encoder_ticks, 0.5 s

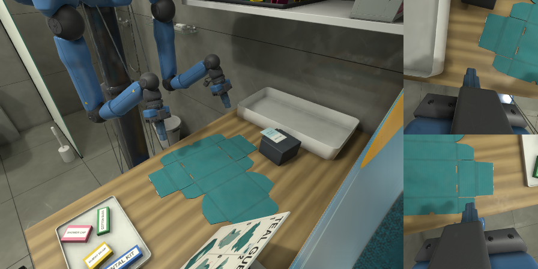R joints -31 -6 134 -23 -111 24, 402 -111 130, 41 -18 -90, -10 -98 15, 0. L joints 9 -6 134 -1 -103 -17, 444 275 128, 43 8 -90, -11 -98 -14, 0. Torso joints 770. Base. Camera 969 -496 668, -53 58 -62, 74 67 0
1691,1982,3574,1790,787,2323,0,2146,1982,3573,2040,881,1852,0,770,0,0,2048

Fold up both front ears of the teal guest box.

1692,1979,3578,1791,788,2322,0,2144,1981,3576,2038,880,1854,0,770,24,7,1950
